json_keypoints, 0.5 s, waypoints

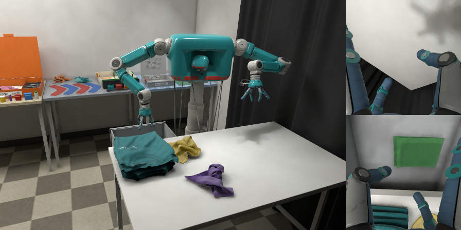R 182 -394 875, 0 3 -100, 47 88 2, 55, tips 0 -34 123, 94 0 111, 0 34 123, -95 0 109. L 352 291 1098, 34 1 -94, -93 -12 -34, 60, tips 0 37 123, 95 0 110, 0 -37 123, -95 0 110. Base. Camera 1773 -472 1615, -91 15 -39, 15 99 3
{"right": {"points": [181.8, -397.3, 994.7, 164.2, -427.0, 873.8, 199.4, -360.9, 875.7], "thumb": [0.0, -34.0, 122.8], "index": [93.9, 0.0, 110.6], "middle": [0.0, 34.3, 123.1], "ring": [-95.3, 0.0, 109.5]}, "left": {"points": [311.4, 290.0, 1210.8, 314.9, 286.5, 1084.4, 389.6, 295.9, 1111.6], "thumb": [0.0, 36.9, 123.0], "index": [95.0, 0.0, 109.7], "middle": [0.0, -36.6, 123.4], "ring": [-95.0, 0.0, 109.7]}, "base": [0.0, 0.0, 0.000]}

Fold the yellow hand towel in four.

{"right": {"points": [219.2, -324.7, 1017.7, 186.9, -341.5, 897.3, 252.9, -305.3, 898.1], "thumb": [0.0, -34.4, 122.9], "index": [96.8, 0.0, 108.0], "middle": [0.0, 34.6, 122.6], "ring": [-96.9, 0.0, 108.6]}, "left": {"points": [311.5, 290.0, 1210.8, 314.9, 286.5, 1084.4, 389.7, 295.9, 1111.6], "thumb": [0.0, 37.0, 122.9], "index": [96.6, 0.0, 108.1], "middle": [0.0, -36.7, 123.3], "ring": [-96.6, 0.0, 108.8]}, "base": [-0.1, 0.0, 0.000]}
